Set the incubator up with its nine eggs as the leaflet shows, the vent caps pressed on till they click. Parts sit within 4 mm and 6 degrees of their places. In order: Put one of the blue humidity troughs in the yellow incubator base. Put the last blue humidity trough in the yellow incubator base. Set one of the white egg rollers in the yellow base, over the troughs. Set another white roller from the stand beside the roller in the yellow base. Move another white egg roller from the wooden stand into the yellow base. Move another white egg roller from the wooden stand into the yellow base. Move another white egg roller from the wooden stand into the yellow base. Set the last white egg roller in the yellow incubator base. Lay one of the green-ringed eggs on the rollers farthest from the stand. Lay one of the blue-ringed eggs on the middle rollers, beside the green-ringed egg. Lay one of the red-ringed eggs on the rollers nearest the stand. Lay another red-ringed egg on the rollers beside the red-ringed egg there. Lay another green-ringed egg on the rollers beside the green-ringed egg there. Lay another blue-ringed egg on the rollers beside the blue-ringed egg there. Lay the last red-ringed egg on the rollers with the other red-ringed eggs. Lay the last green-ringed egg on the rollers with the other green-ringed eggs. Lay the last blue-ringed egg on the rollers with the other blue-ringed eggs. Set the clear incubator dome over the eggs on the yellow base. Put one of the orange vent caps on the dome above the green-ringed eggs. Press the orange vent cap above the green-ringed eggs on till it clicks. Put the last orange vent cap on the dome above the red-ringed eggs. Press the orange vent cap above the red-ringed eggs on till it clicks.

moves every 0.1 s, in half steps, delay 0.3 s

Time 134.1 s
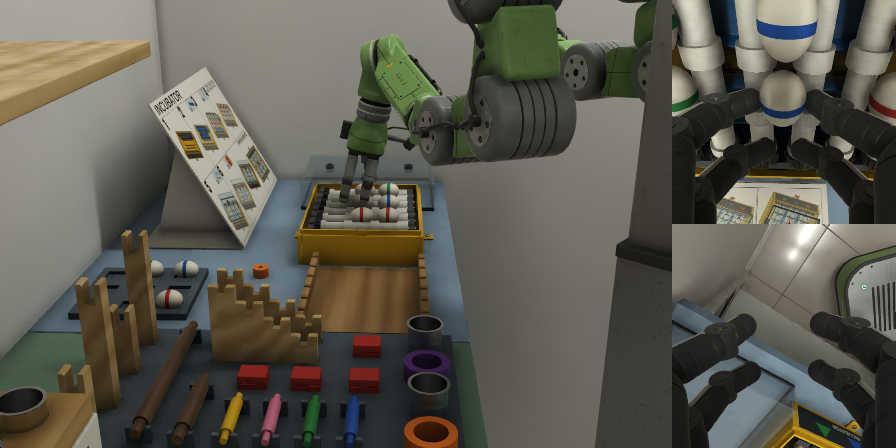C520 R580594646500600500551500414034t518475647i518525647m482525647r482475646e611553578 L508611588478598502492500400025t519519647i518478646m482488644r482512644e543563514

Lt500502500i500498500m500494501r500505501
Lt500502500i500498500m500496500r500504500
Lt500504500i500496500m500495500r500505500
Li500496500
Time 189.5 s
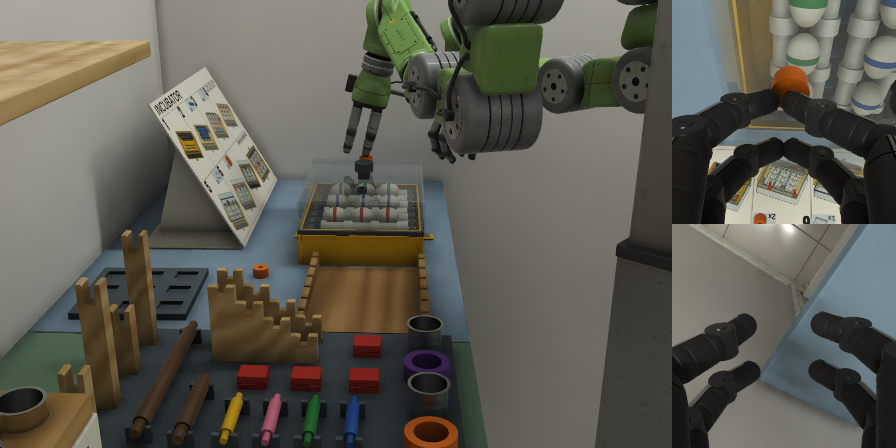C520 R564608651500600500412500453035t518475647i518525647m482525646r482474647e603560586 L510594610476597504492502400001t518506643i518489646m482494645r482507645e540551534

L500536494496500501500
L498526493
L500512492
L500498492
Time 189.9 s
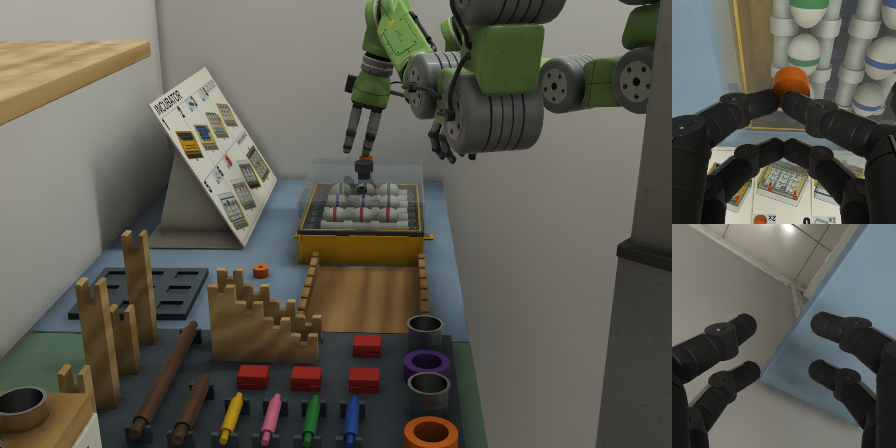C520 R564608651500600500412500453035t518475647i518525647m482525646r482474647e603560586 L510594610476597504492502400000t518506642i518489645m482494644r482506644e540551535

L500492492
Li500515494r500490495
Li500514494
Lt500499499
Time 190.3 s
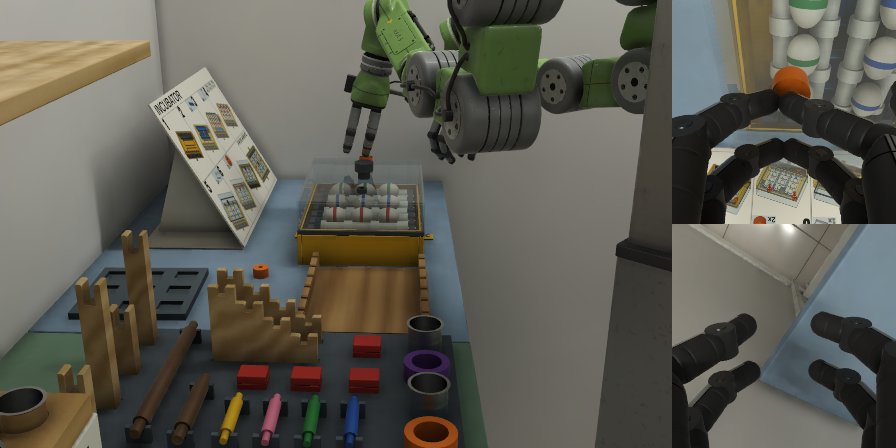C520 R564608651500600500412500453035t518475647i518525647m482525646r482474647e603560586 L510594610477597503492501400000t518504642i518490645m482495644r482506644e540550535

hold
L500496494t500501500i500513494m500507497r500493497
Lt500509502i500503497m500497500r500503500
Lt500517504i500491500m500486502r500514502
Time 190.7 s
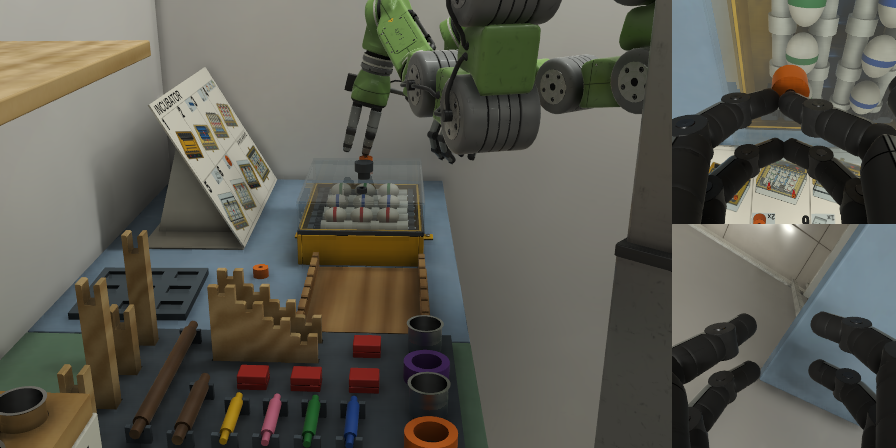C520 R564608651500600500412500453035t518475647i518525647m482525646r482474647e603560586 L510593610476597502492500400000t518504643i518489646m482495644r482506644e540550534

Lt500518504i500487501m500482503r500517503
Li500487501
Li500493501m500492501
Lr500503500
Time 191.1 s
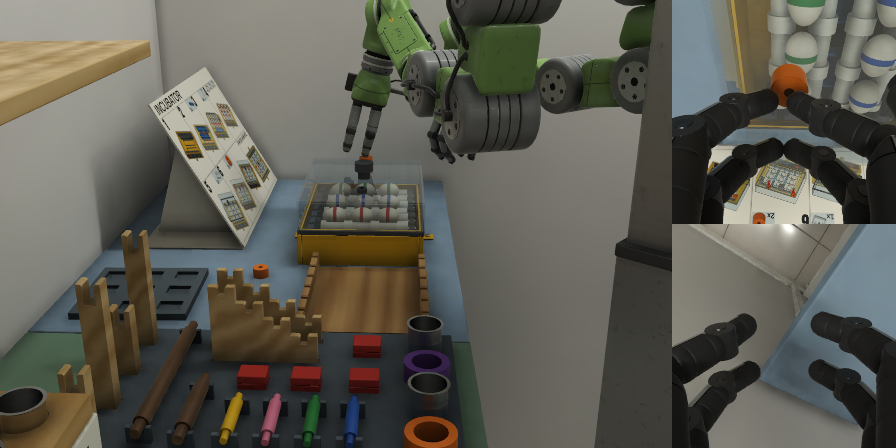C520 R564608651500600500412500453035t518475647i518525647m482525646r482474647e603560586 L510593610476597502492500400008t518512644i518488645m482491644r482510644e540550534

hold
L501502498
L501510496
L501516496
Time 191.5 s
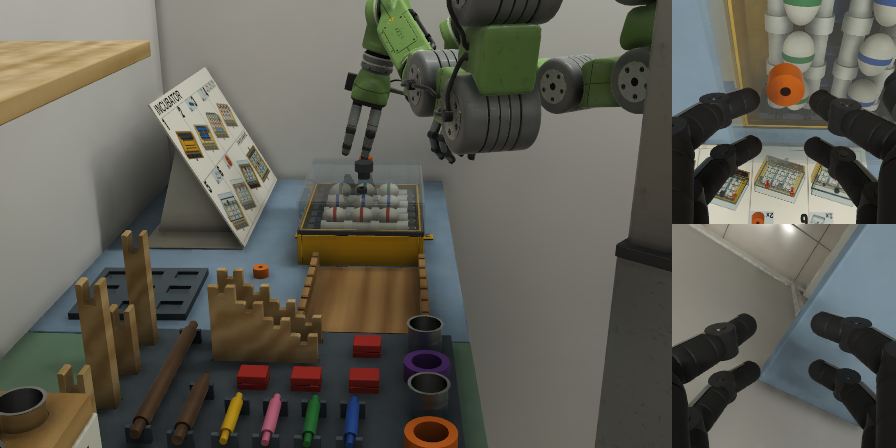C520 R564608651500600500412500453035t518475647i518525647m482525646r482474647e603560586 L510593609476597502492500400032t518524647i518476647m482476647r482523647e540550534

L501516496
L501512496
hold
hold
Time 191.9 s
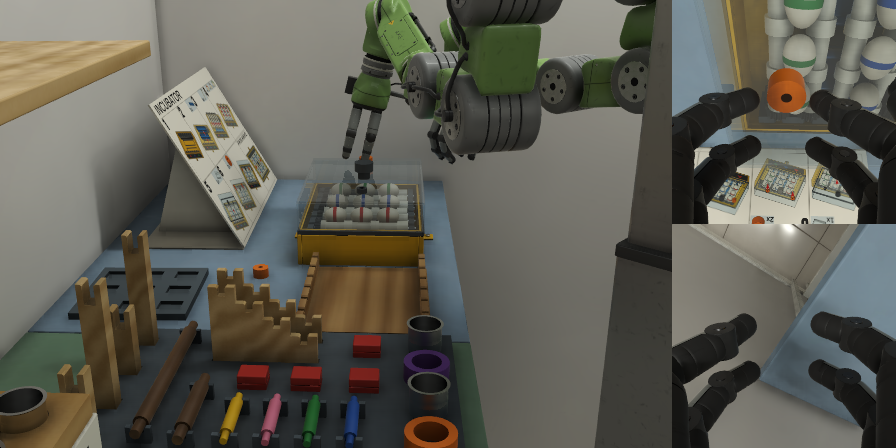C520 R564608651500600500412500453035t518475647i518525647m482525646r482474647e603560586 L510595609476597502492500400032t518524647i518476647m482476647r482524647e541551534

hold
Lt500494500i500506500m500505500r500495500
hold
Lt500494500i500506500m500505500r500495500
Lt500500499i500505499m500505500r500495500
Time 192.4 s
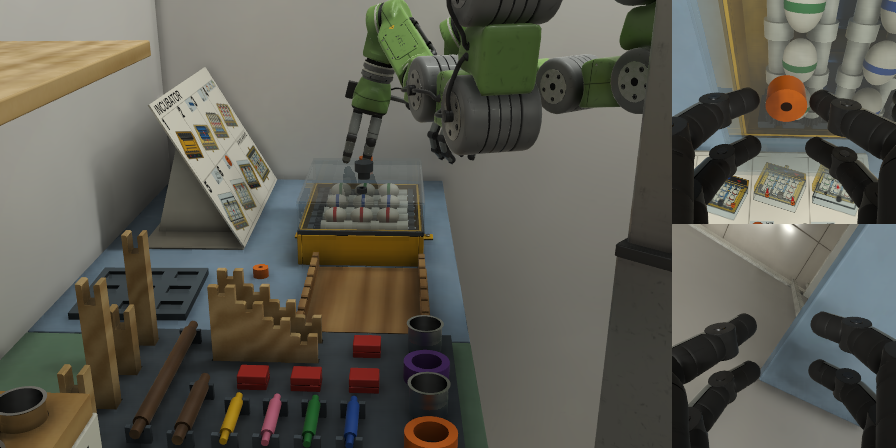C520 R564608651500600500412500453035t518475647i518525647m482525646r482474647e603560586 L510597609476597502492500400032t518524647i518476647m482476647r482524647e541552534

Lt500496498m500503499r500498499
Lt500493498i500509497m500507498r500494498
Lt500489497i500513495m500510496r500490496
Lt500488496i500514495m500510496r500490496
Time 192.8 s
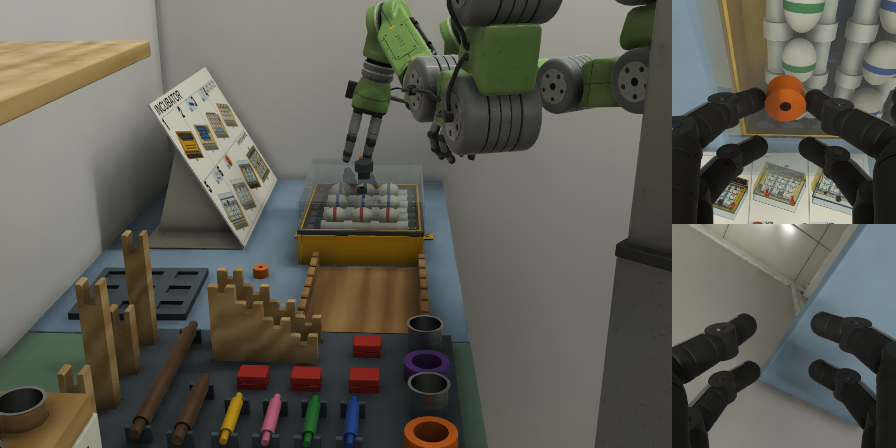C520 R564608651500600500412500453035t518475647i518525647m482525646r482474647e603560586 L510597609476597502492500400023t518520647i518481647m482482647r482518647e541552534

L501496498
L501492498r500497499
L501490498r500499500
L501492498t500490496
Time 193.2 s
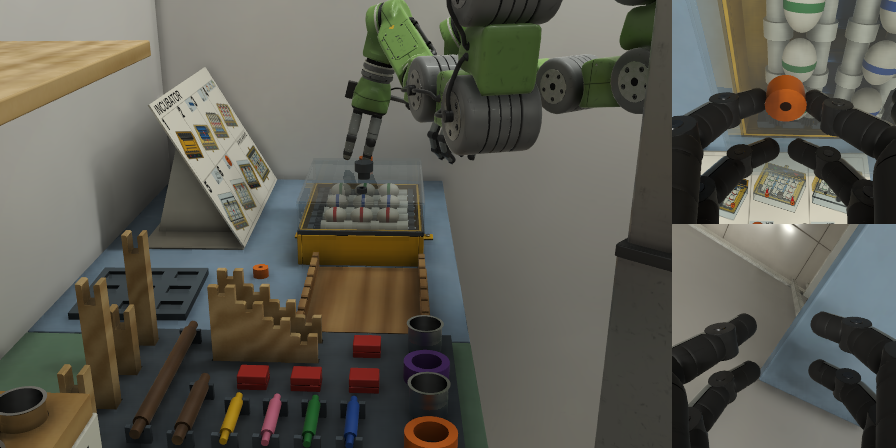C520 R564608651500600500412500453035t518475647i518525647m482525646r482474647e603560586 L510597609476597502492500400021t518519647i518482647m482491643r482509643e541552534

hold
hold
L501500496
L501504498
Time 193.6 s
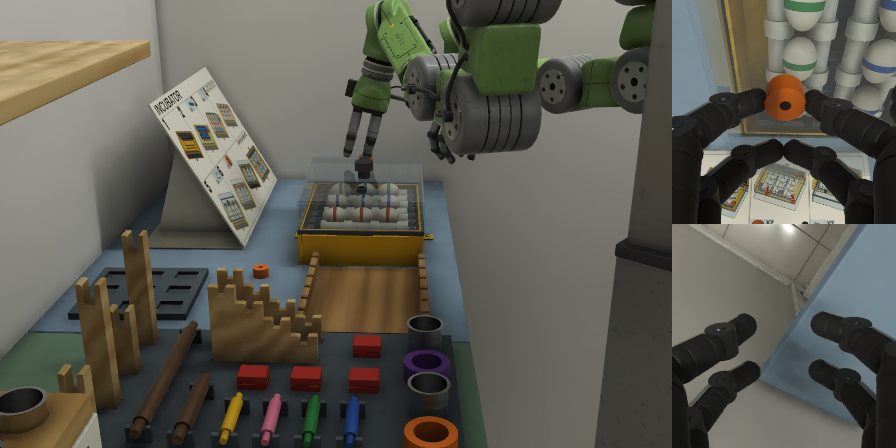C520 R564608651500600500412500453035t518475647i518525647m482525646r482474647e603560586 L510596610476597502492500400021t518519647i518482647m482493642r482507643e541551534

L501504498
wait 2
Lt500495499i500507498m500501500
Lt500501500i500501500m500501500r500499500
Li500499500m500499500r500501500
L499500496t500501500i500498500m500498500r500502500
Lt500502500i500498500m500497500r500503500
Lt500503499i500497499m500496500r500504500
Lt500505500i500495500m500489502r500510502
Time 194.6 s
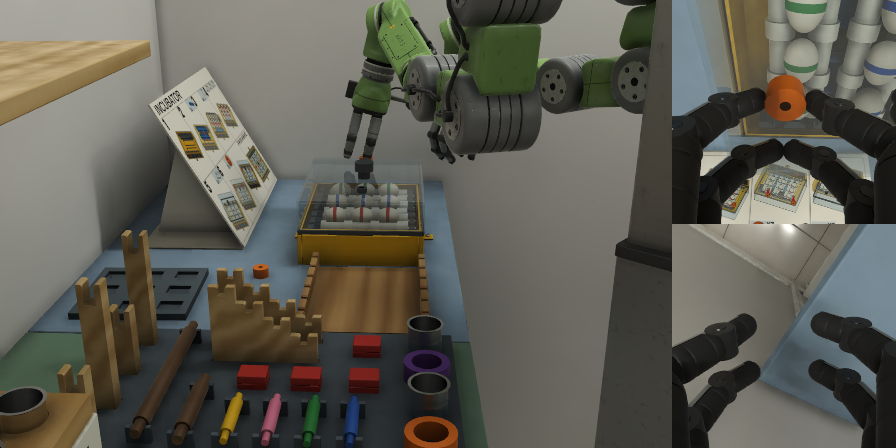C520 R564608651500600500412500453035t518475647i518525647m482525646r482474647e603560586 L510597610476597502492500400023t518520647i518481647m482493643r482508643e541552534

Lt500503500i500496500m500488503r500511503
Lt500501500m500489503r500510503
Li500499500r500507502
L501492498m500496501
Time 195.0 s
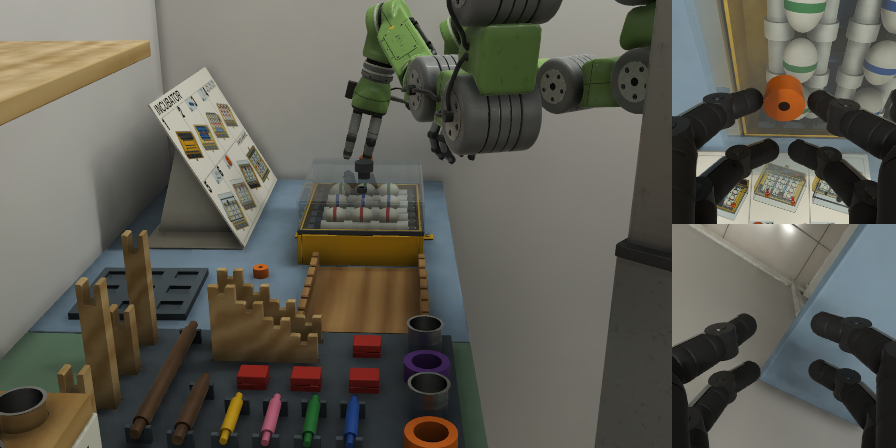C520 R564608651500600500412500453035t518475647i518525647m482525646r482474647e603560586 L510597609476597502492500400030t518523646i518478647m482488643r482513643e541552534

L501478498r500503501
L495456488500498500500
L487432473500492500500
L471438450499480498500
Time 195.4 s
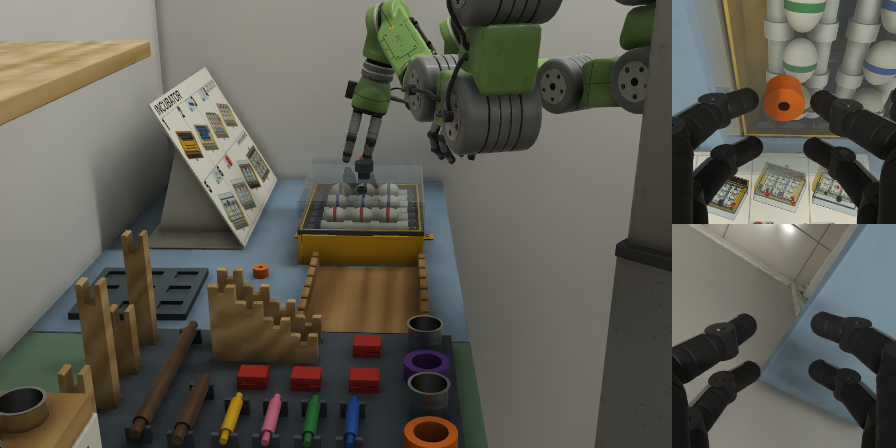C520 R564608651500600500412500453035t518475647i518525647m482525646r482474647e603560586 L510597610476597502492500400033t518524646i518475647m482477646r482523646e541552534

L454466422499466498500
L441498402497454497500e481502451
L436516396497448497500e480518453
L435524398496446499500
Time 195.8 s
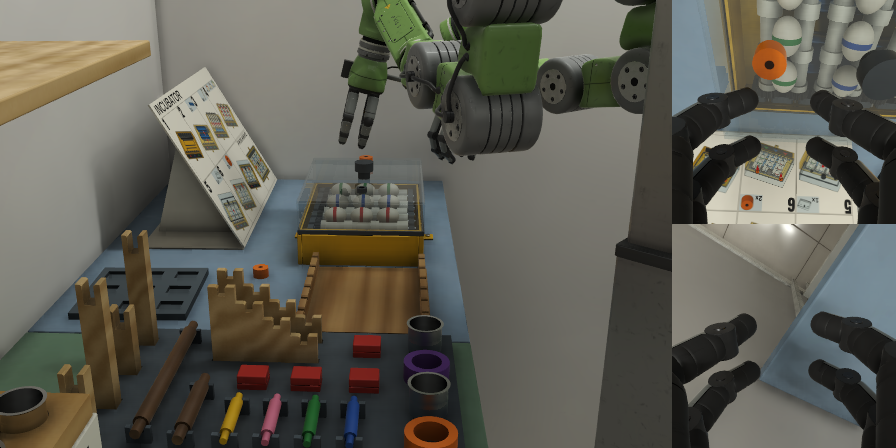C520 R564608651500600500412500453035t518475647i518525647m482525646r482474647e603560586 L507585605476597501498500400033t518524646i518475647m482476646r482524647e539546532

L437526399496448501500
L439524399496448501500
L439524399495448503500
L439524399495448505500
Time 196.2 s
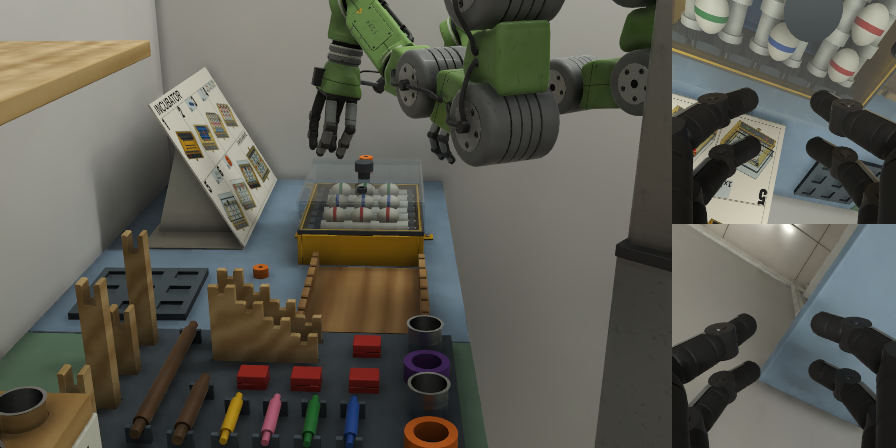C520 R564608651500600500412500453035t518475647i518525647m482525646r482474647e603561586 L494587585480598492533499405033t518524646i518475647m482476646r482524647e536548521

L438526397493450504500
L441532402492450506500
L445544409493450509500
L454566427493452509500
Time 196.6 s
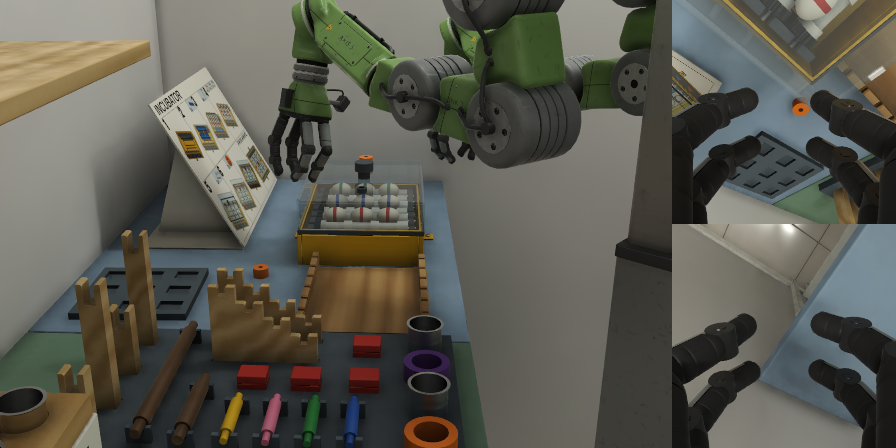C520 R564608651500600500412500453035t518475647i518525647m482525646r482474647e603560586 L481593564483597482565497424033t518524646i518475647m482476646r482524647e533550513

L467588447493456509500
L482592468493468509500
L494576486496484505500
L499548496
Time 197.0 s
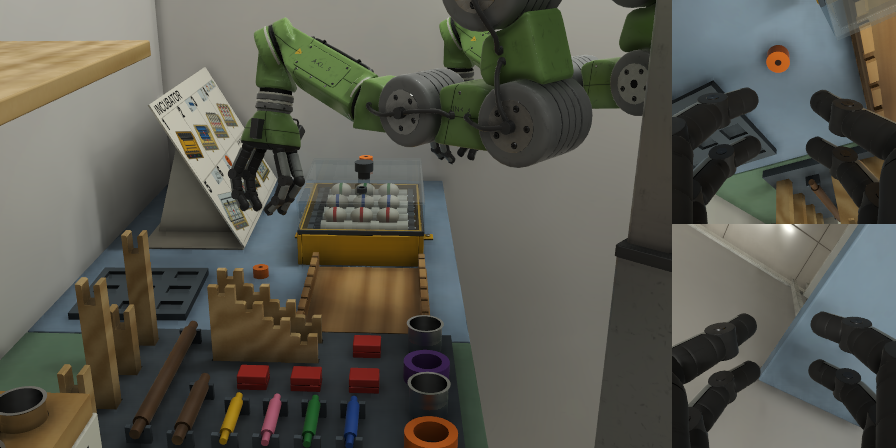C520 R564608651500600500412500453035t518475647i518525647m482525646r482474647e603560586 L469602545488595472588498452033t518524646i518475647m482476646r482524647e530554508

L502520499501500502500
hold
hold
L500498500
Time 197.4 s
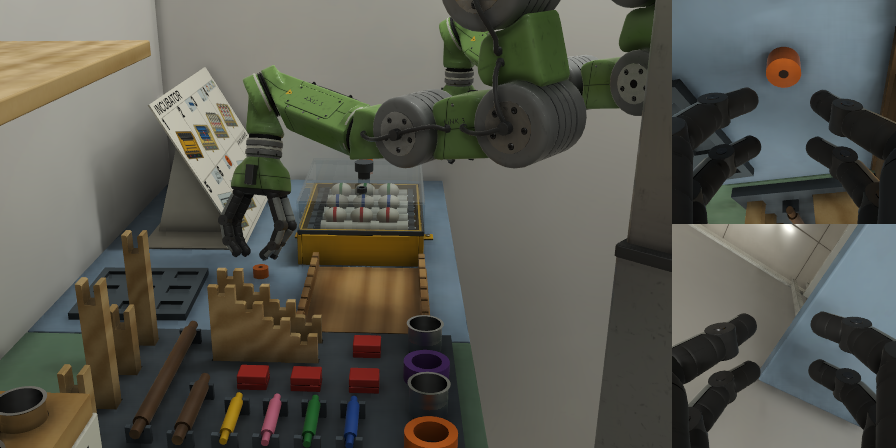C520 R564608651500600500412500453035t518475647i518525647m482525646r482474647e603560586 L467618541490594467594499467033t518524646i518475647m482476646r482524647e529561508

hold
hold
hold
hold
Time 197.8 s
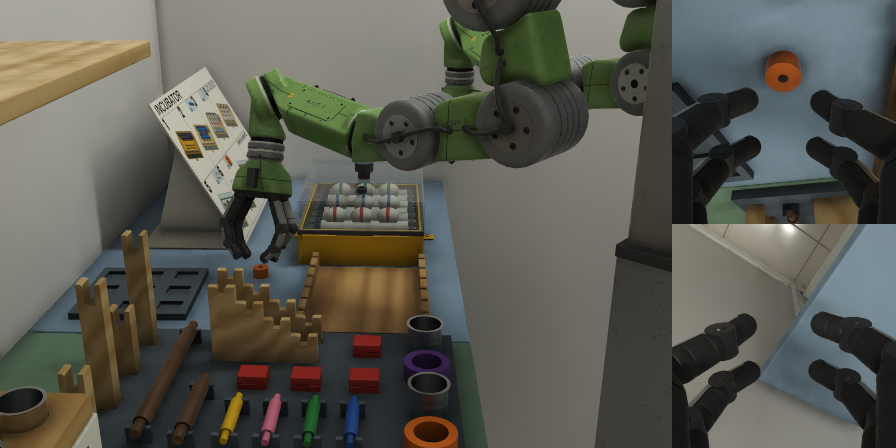C520 R564608651500600500412500453035t518475647i518525647m482525646r482474647e603560586 L467619541488594468594500466033t518524646i518475647m482476646r482524647e529561507

L502498499
hold
L502498499
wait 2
L501508498
L501518498
L500522500
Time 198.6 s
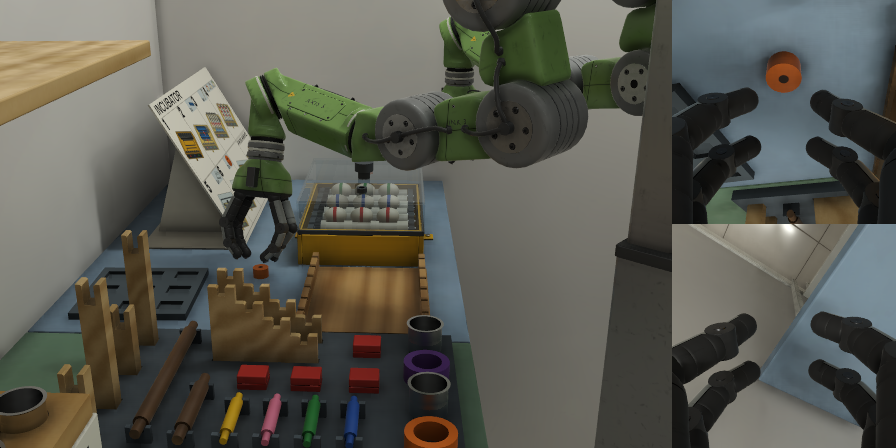C520 R564608651500600500412500453035t518475647i518525647m482525646r482474647e603560586 L467618541488594468594500466033t518524646i518475647m482476646r482524647e529561507

L500520500
L501520498
L501520498
L502514499
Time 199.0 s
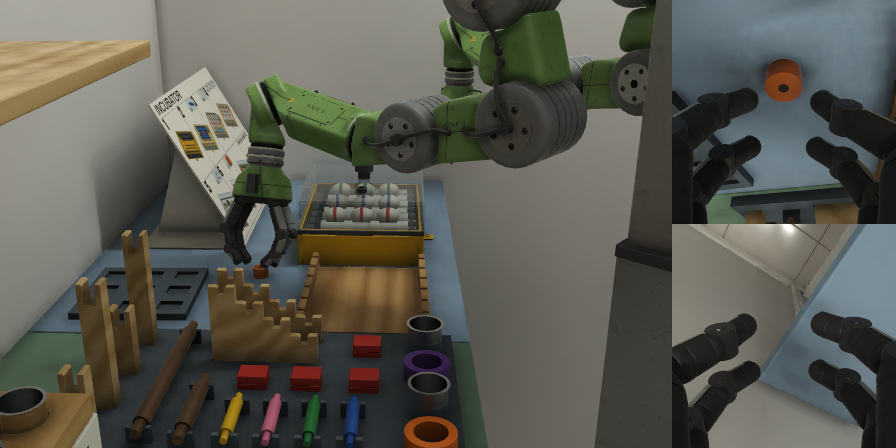C520 R564608651500600500412500453035t518475647i518525647m482525646r482474647e603560586 L467622541489594468594500466033t518524646i518475647m482476646r482524647e529562507

hold
hold
hold
hold
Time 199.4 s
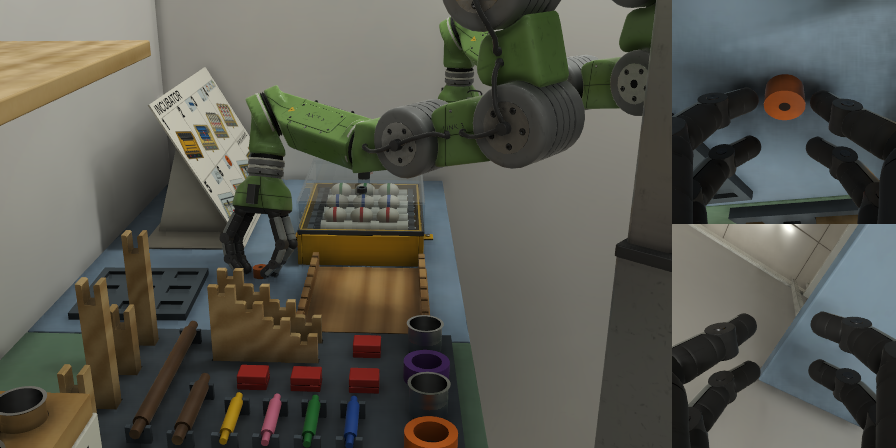C520 R564608651500600500412500453035t518475647i518525647m482525646r482474647e603560586 L467625541489594468594500466033t518524646i518475647m482476646r482524647e529564508

Lt500498500i500503500m500502500r500497500
Lt500495500i500505500m500504500r500495500
Li500505500m500504500r500495500
Lt500495500i500505500m500504500r500495500
Lt500496500i500505500m500504500r500496500
Lt500497499i500505498m500503499r500496498
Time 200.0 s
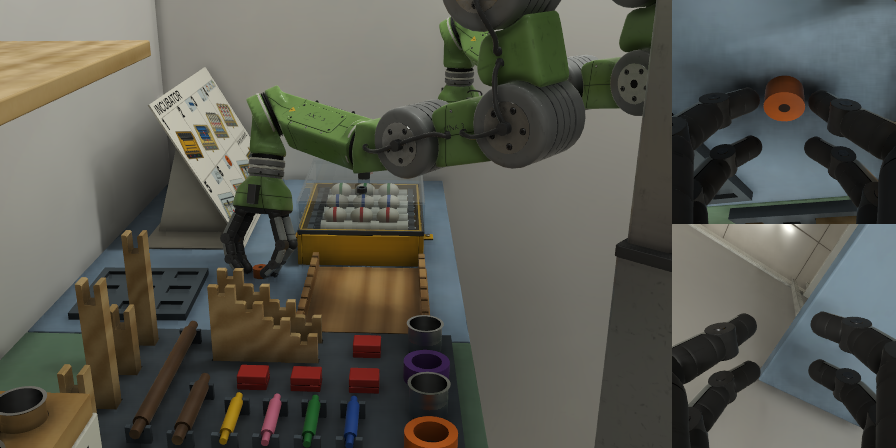C520 R564608651500600500412500453035t518475647i518525647m482525646r482474647e603560586 L467626542488594468594500466029t518522646i518477647m482478646r482522647e529564507

Lt500494497i500511496m500509497r500490496
L501500498t500491496i500515494m500512495r500488495
L501494498t500495498i500508497m500505498r500495498
L501476498t500496499i500506499m500498501r500502501
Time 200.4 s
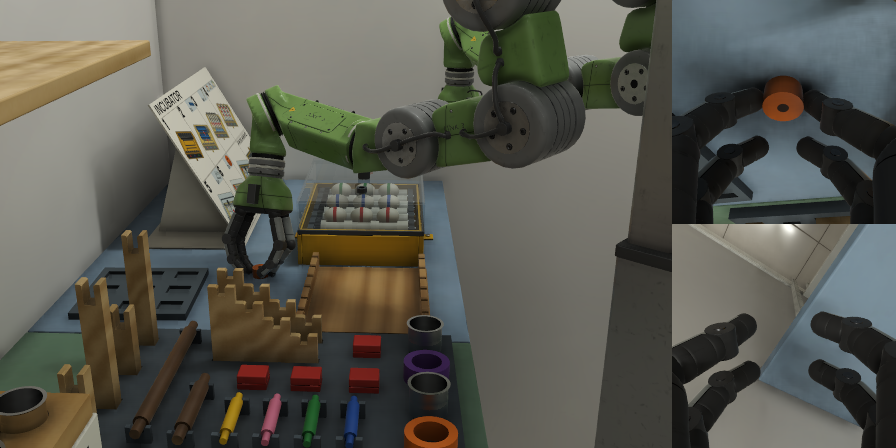C520 R564608651500600500412500453035t518475647i518525647m482525646r482474647e603560586 L467625542488594468594500466023t518519647i518480647m482482646r482517646e529564507

L502454499502504501500
L504442499505526497500
L506438500505548495500
Re499498502 L510440501505560495500i500507498m500501500r500499500e523508479
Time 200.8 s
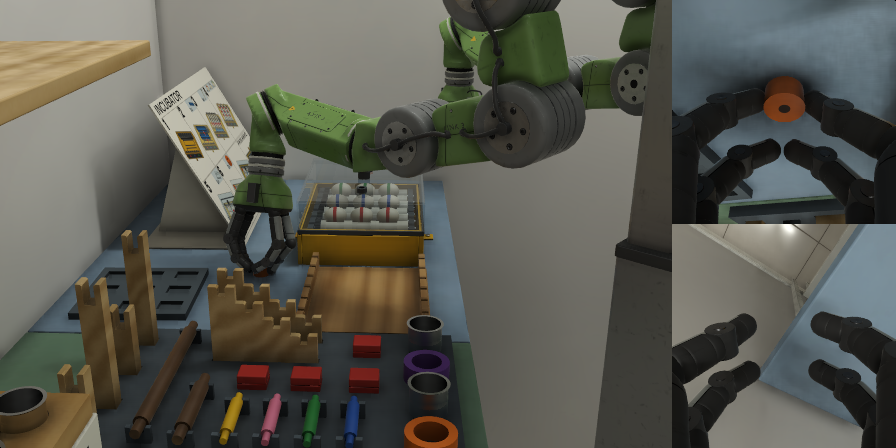C520 R564608651500600500412500453035t518475647i518525647m482525646r482474647e603560586 L467624541489594468594500466022t518519646i518481646m482490643r482509643e529563507

L513444504505562495500t500494498i500509497m500502499r500498499
L515450506503564497500t500493497i500511496m500504498r500496498
L518450509502564499500t500491497i500512496m500505498r500495498
L524454511502564501500t500490497i500514495m500505498r500495498
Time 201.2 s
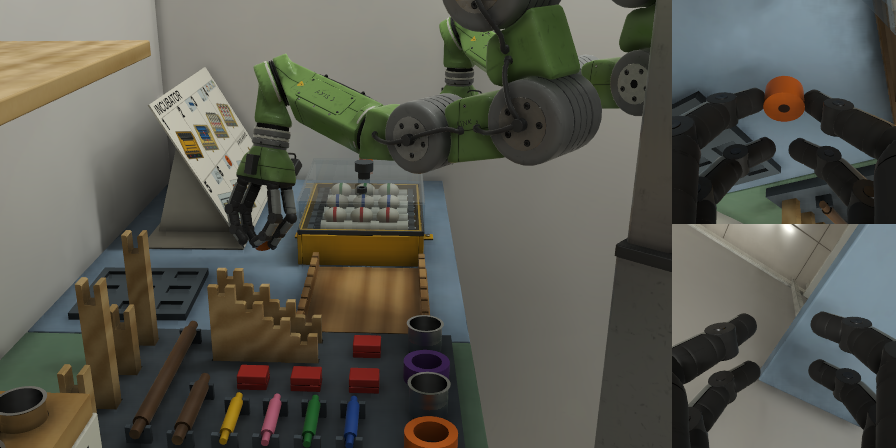C520 R564608651500600500412500453035t518475647i518525647m482525646r482474647e603560586 L468612542482595476581500441022t518519646i518481647m482487645r482511644e533562503

L529456515499562504500t500490496i500515494m500505498r500495498
L535464516498562506500t500490496
L540468520498562506500
L550468529498554506500
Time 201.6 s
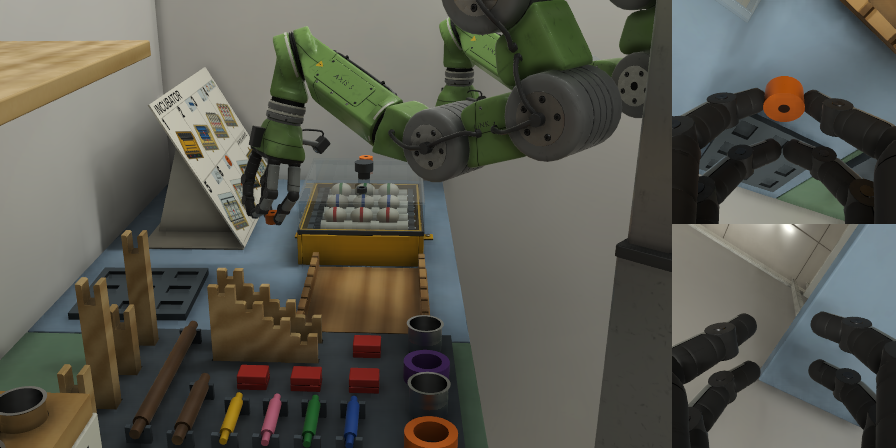C520 R564608651500600500412500453035t518475647i518525647m482525646r482474647e603560586 L471601544475596488545501411021t518518646i518481646m482492643r482507642e539563499

L564468539496544505500
L580462548497526503500
L592460556
L599468562
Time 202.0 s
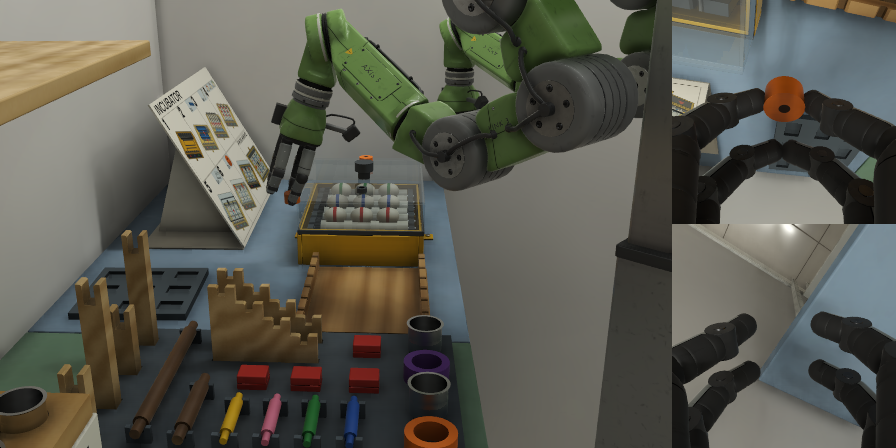C520 R564608651500600500412500453035t518475647i518525647m482525646r482474647e603560586 L480594549467595500503501400021t518518646i518481646m482492642r482506642e545565494

L593486560
L565514542
L534534520
L513528506t500491497i500512496m500501500r500499500
